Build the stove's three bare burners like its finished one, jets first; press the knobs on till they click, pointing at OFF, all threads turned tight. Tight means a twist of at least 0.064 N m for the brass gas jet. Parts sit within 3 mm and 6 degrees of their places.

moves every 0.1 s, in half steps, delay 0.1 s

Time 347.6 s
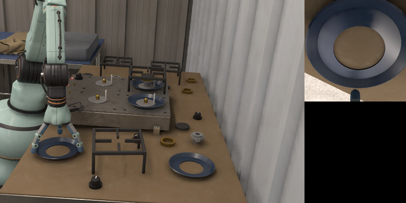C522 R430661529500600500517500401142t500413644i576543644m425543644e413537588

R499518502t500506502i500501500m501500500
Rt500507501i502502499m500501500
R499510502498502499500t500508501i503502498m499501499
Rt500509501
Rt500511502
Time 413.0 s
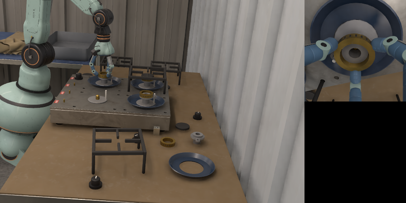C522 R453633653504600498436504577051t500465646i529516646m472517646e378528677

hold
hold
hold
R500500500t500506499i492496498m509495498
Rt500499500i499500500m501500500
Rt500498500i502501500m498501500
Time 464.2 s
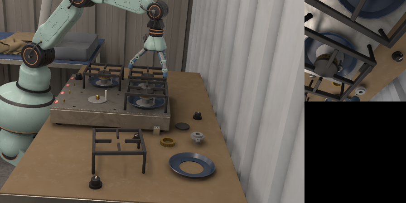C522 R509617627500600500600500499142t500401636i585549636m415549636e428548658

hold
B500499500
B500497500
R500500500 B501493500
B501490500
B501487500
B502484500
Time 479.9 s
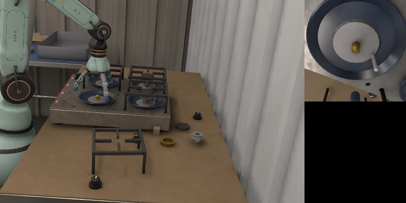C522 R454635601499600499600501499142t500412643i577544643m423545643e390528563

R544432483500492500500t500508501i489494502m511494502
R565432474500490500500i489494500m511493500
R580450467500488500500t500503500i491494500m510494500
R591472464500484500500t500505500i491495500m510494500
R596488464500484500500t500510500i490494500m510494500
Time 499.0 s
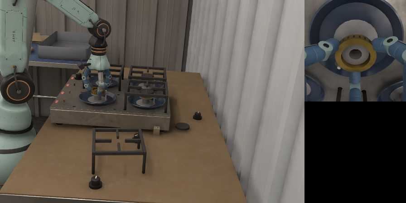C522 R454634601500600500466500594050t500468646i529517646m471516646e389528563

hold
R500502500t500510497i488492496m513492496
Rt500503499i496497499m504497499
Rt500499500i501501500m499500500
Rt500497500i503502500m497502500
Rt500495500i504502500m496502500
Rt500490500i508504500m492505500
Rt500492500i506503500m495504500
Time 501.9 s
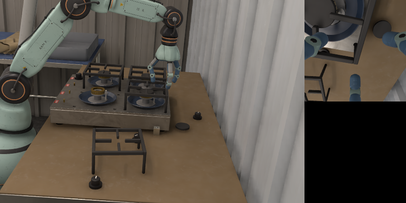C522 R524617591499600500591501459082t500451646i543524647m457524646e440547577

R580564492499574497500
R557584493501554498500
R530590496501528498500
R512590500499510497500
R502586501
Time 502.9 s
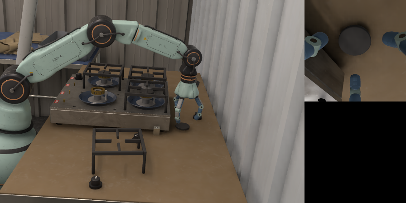C522 R543652588500600500549500413082t500451646i543524647m457524646e460569578

hold
hold
R500516500t500505500i495498500m504498500
R502532501
R502538501t500505500m504498500
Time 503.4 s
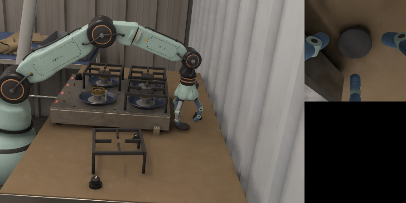C522 R543655589500600500549500413078t500453646i541523647m459524646e460569578

R500536500t500505500i496497500m504498500
R500526500t500505500i496497500m504498500
R500516500t500505500i496497500m504498500
Rt500505500i495498500m504498500
R500502500t500505500i495498500m504497500
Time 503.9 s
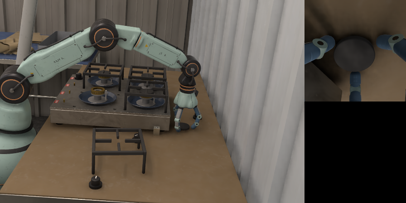C522 R544662589500600500549500413065t500460647i535520647m464521646e462572578

Rt500505500i495498500m504497500
Rt500502500i496497500m504497500
Rt500499500i496497500m504498500
Ri495497500m500501500
Rt500502500i498499500m501499500
Rt500508499i492496498m508495498
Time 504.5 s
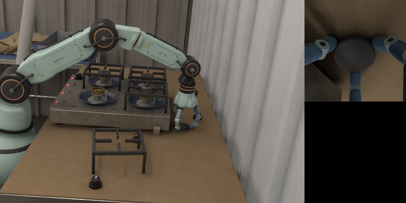C522 R544662589500600500549500413056t500464647i530517647m468518647e462572578

Rt500513497i486492495m515492496
Rt500514496i482490493m518490494
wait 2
R500486500
R500468500
R500434500
R498404499
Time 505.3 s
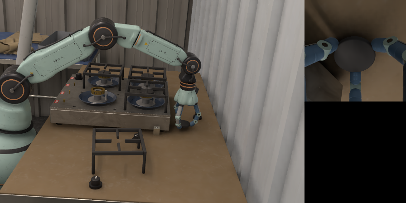C522 R544658589500600500549500413052t500466647i529517646m469518647e461571578

R498390499
R495390502
R477390503500494500500
R453394506499488502500
R416412510499482502500
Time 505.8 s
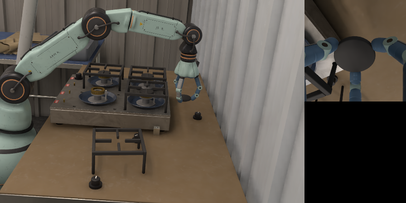C522 R540628589501600500552500415052t500466647i529517646m469518647e455562577

R386436516500476500500
R368464518500472500500
R364488518501470503500
R364500518501468503500
R361500518499468502500
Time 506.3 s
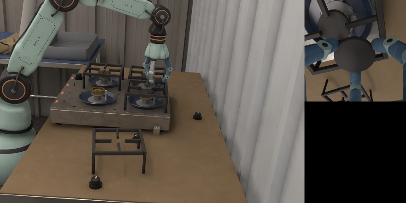C522 R508617594501600500571499430052t500466647i528517646m469518647e427539575

R361498518499470502500
R364500518501470503500
R364508518501470503500
R368516518501470503500
R386534514501474503500
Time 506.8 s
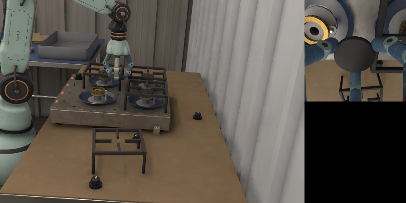C522 R470618599502600500588499453052t500466647i528517646m469518647e396529567

R414550511501480503500
R450544507501488503500
R477528503
R493512501
R500502500499500502500
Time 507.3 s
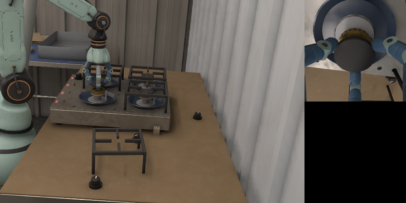C522 R454627601501600500594499465052t500466647i528517646m469518647e385528561

hold
hold
R500500500
R499504502
R501508503499500502500t500513495i484491494m518491493
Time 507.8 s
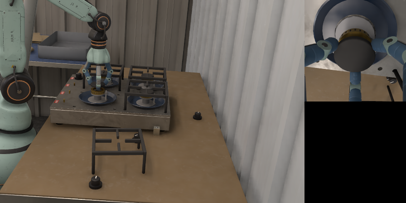C522 R454628601500600500594500465052t500466647i528517646m469518647e386528561

R502508501
R502508501
R500510500
R500510500
R500508500
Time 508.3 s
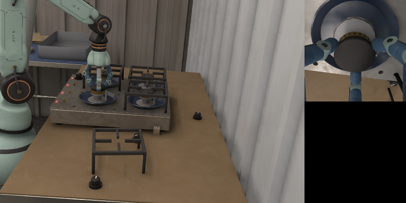C522 R454630602499600499594500465052t500466646i529517646m470518646e388528562

R498508499
hold
hold
hold
R500502500t500510497i487493496m512492496
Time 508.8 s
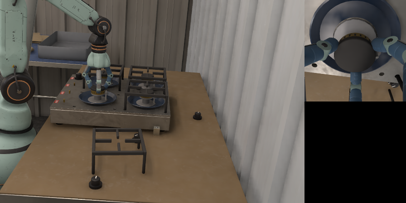C522 R454632602499600499594500465052t500466646i529517646m470519646e388528562

Rt500503499i496498499m504497499
Rt500499500i501501500m499501500
Rt500497500i503502500m498502500
Rt500495500i504502500m496502500
Rt500491500i509505500m492504500
Rt500494500i506504500m494502500
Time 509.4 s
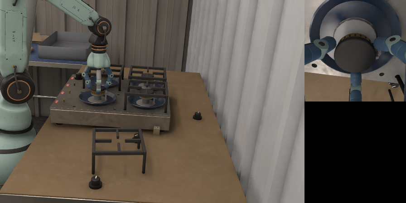C522 R454632602499600499594500465061t500461646i533519647m467521646e388528562

Ri504502500m497501500
hold
hold
R500486500t500488500i511506500m489506500
R501470498t500476500i521512500m479512500
R503456486500498500500t500476500i521512500m479512500
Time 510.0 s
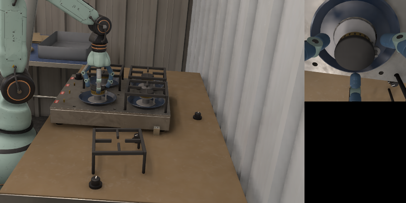C522 R454630602499600499594500465084t500449646i543525647m457525647e388528562

R510452469500494500500t500485500
R521470438500488500500
R531490407500484500500
R538500388500480500500
R542502377498478499500
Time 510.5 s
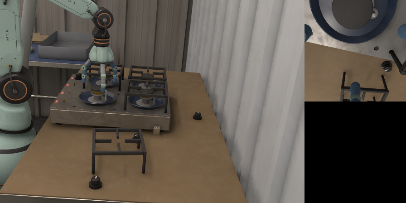C522 R459622585500600500597501475124t500429647i561535647m439535647e381528563

R542502372497478501500
R541502374497478501500
R543502370498478499500
R544506373497478498500
R542524372497478498500
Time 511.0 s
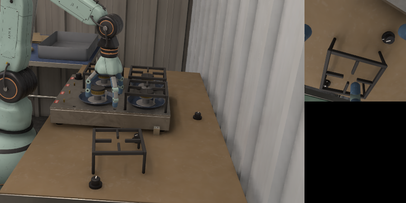C522 R470622550499600501600501496125t500429647i561535647m439535647e390528571

R543544375498478499500
R538560388498480499500
R532564406497484498500
R520548440497490498500
R509528471
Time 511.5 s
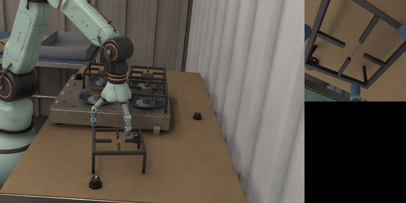C522 R480635521500600501599500514125t500429647i561535647m439535647e412533562

R504512489498498499500
hold
hold
hold
Rt500500501i492496501m508495501
Rt500498500
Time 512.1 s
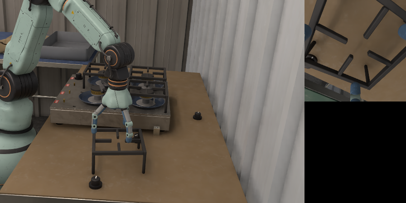C522 R481637518500600501599500515124t500429647i561535647m440535647e415534560

Rt500497500i493496501m507496501
Rt500497499i495497500m505497500
Rt500497500m504497500
Ri497498500m504498500
Rt500498500i497498499m503498499
Rt500497499m503499499
Ri497499499m502499499
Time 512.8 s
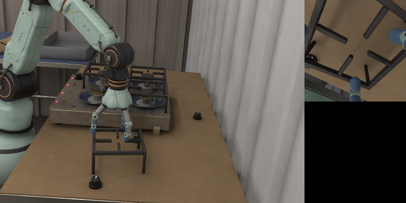C522 R481637518500600500599500515109t500424647i549528647m452528647e415534560

Rt500498500
Rt500499500
Rt500498500
R498502499t500493498
R497516496499502502500t500493498
R496532495t500493498
R497540496500502500500t500494498
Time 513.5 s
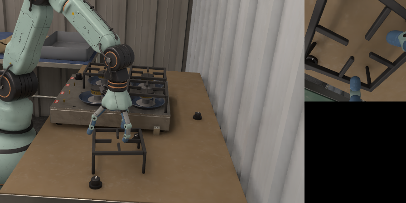C522 R480640518500600500599500514113t500415644i547528646m453527646e416534559

R499542497t500494498
R498540499t500495498
R499536502
R497526501
R496516500
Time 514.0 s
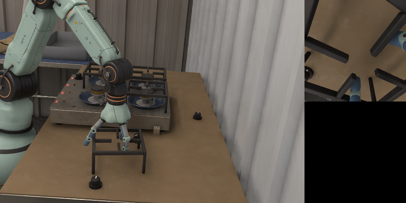C522 R480650518500600500599500514118t500407642i547528646m453527646e421537557

R496508500t500501500
hold
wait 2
Rt500510504
Rt500523508
Rt500527508
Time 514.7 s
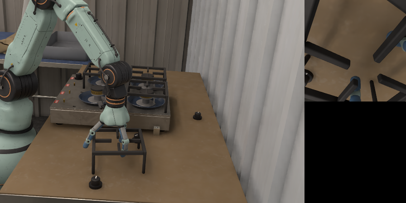C522 R479652517500600500599500514116t500410643i547528646m453527646e421537556

Rt500531507
Rt500532504
Rt500532503i501497501m499497501
Rt500533501i501491501m499491501
Rt500533499i501483500m499484501
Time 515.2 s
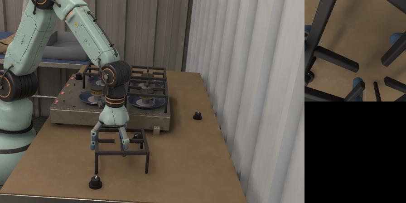C522 R479652517499600500599501514104t500436650i547534646m453534646e421537556

Rt500534499i498480500m502480501
Ri495479500m506478501
Ri492477500m509477500
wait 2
R503496499
R502484501
R500458504
R496432511
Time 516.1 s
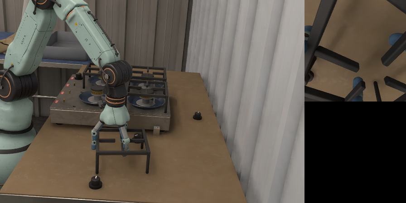C522 R479651517499600500599501514102t500436650i546532646m454533646e421537556

R489412528499502497500
R480408548
R472408571500502500500
R465410586500504500500
R461412593501506498500
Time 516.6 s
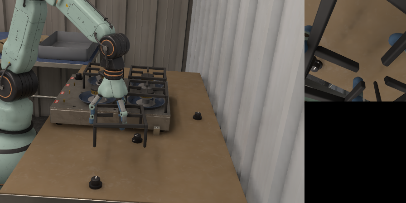C522 R475629528499600499599501512102t500436650i546532646m454533646e405531566

R461412598
R460416599502504501500
R460424599502504501500
R460448599503504499500
R461470598503504499500
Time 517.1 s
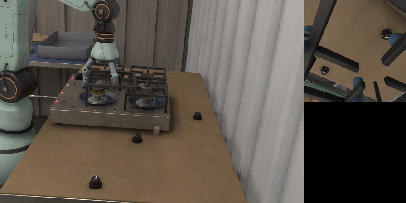C522 R465608555499600499600501507102t500436650i546532646m454533646e381528572

R461486598502504501500
R462498600503506499500
R462510600503506499500
R461522598
R465540591503502499500
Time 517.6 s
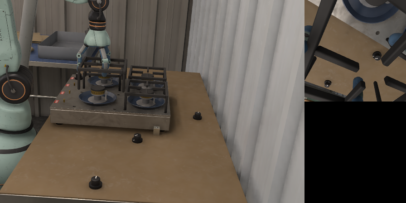C522 R454606582499600498600501502102t500436650i546532646m454533646e372529562

R469554579503504499500
R478562559
R486564538503502499500
R493554521
R498542508
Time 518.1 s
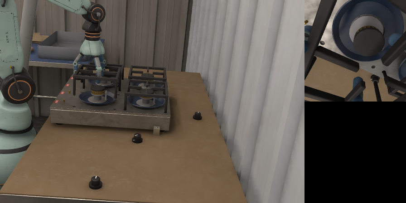C522 R447621600499600498600501500102t500436650i546532646m454532646e380529556

R499524502
R498508499
R500500500
hold
hold
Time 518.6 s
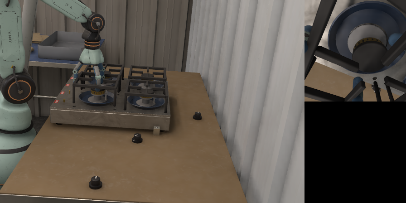C522 R447629601499600499600501499102t500436650i546532646m454532646e382528558

hold
R498496499
R498500499500500496500
R498504499501500494500
R498506499
R500506500
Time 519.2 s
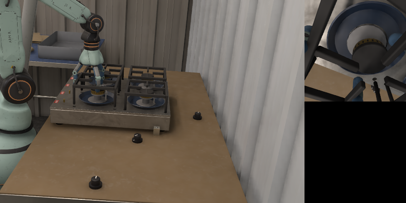C522 R447630601501600500600499500102t500436650i546532646m454532646e382528558

R500504500
R500504500
R500504500
R500504500
R500506500
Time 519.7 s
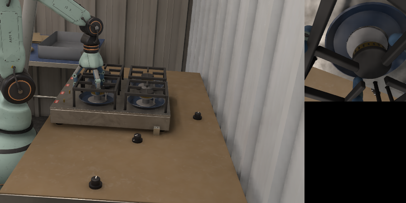C522 R447632601501600500600499500102t500436650i546532646m454532646e383528558

hold
R498500499
hold
hold
Rt500498502i512507500m488507500
Rt500503503i515509498m485509498
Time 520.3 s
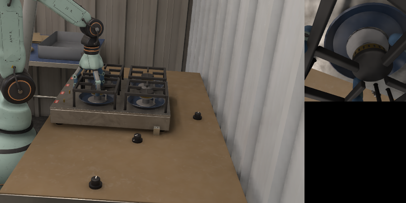C522 R447633601500600500600500499102t500436650i546532646m454533646e384528559

Rt500508504i519510496m481510496
R500500500t500507503i518508495m482508495
Rt500502502i511503498m489503498
Rt500493499i501496501m500496501
hold
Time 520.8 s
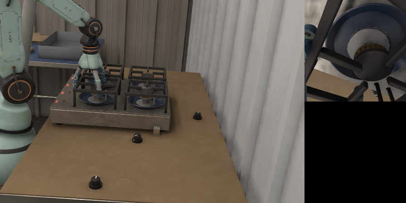C522 R446633601501600500600499499132t500434653i564544644m435544644e383528558

Rt500485495
Rt500478491i502499500m499498500
Rt500488495i502499500
Rt500500499
Rt500507503
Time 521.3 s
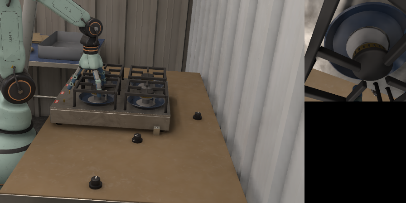C522 R447633601502600500600498499142t500412645i564541645m436541645e383528558

R502500501m498498500
R509498500
R516490500
R513476501
R504460500i501499500m499499500
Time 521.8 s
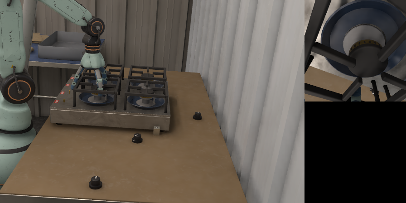C522 R449632601501600500600499499138t500419648i564540645m436539645e384528559

R500454500i500498501m500498501
R500454500t500498499
R500470500t500497498
Rt500497498
Rt500498498
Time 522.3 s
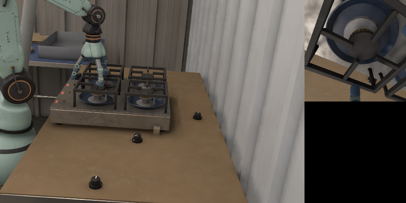C522 R449621601502600500600498499139t500417647i564538646m435537646e380528557

R500500500t500503500i497498501m504498501
R504488500t500514500i489493500m512493500
R511472501t500514500m511494500
R538468505501498498500t500512500i490494500m510494500
R569472511502496497500t500508500i490494500m511494500
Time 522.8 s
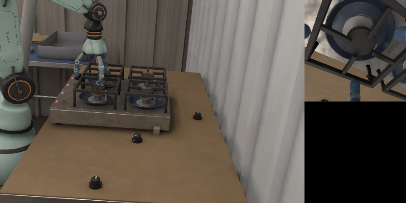C522 R450619602502600500600498500117t500428647i555532647m445532646e380528557

R601482516500494496500t500507500i489493500m511494500
R624492519500492496500t500508500i490494500m511494500
R634500523501492494500t500509500i490494500m511494500
R637502522501492494500t500510500i490494500m510494500
R635500521501492494500t500510500i490494500m510494500
